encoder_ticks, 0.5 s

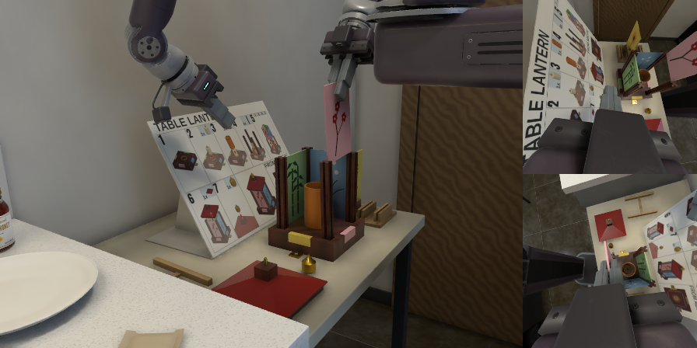R joints -22 24 25 116 -105 -35 28, 319 48 315, -14 54 -83, 97 23 -2, 6. L joints 20 63 -1 92 -125 -58 29, 492 180 263, 4 -72 -69, -100 -6 0, 0. Torso joints 909. Base. Camera -243 681 387, 75 -60 -26, -63 -78 -3
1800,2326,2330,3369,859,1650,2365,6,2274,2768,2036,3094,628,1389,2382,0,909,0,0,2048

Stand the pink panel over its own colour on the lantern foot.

1835,2353,2385,3335,925,1623,2248,0,2273,2768,2036,3094,628,1389,2382,0,909,0,0,2048
